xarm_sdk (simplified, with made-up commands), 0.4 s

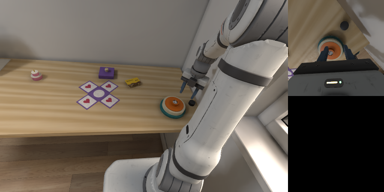R 429 -170 103, 0 0 -100, -66 -75 0, 50. Camera -52 179 579, 68 -18 -71, -12 -98 14
arm.set_servo_cartesian([429.4, -170.4, 103.4, -179.9, -0.2, -41.4])
arm.set_gripper_position(389)

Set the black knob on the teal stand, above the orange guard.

arm.set_servo_cartesian([436.2, -197.0, 101.3, -179.9, -0.1, -58.1])
